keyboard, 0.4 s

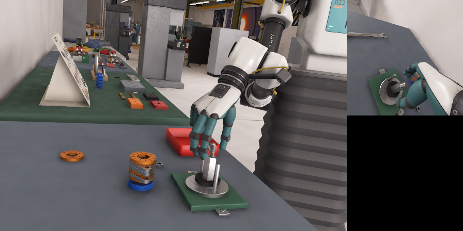R 109 230 655, -1 100 0, -67 0 -75, 68, tips 15 6 124, 24 88 126, 6 88 126, -10 40 66, -21 39 60. Base. Camera 333, 3 25 97, 99 -11 0

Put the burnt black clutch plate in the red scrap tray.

> f48 x1
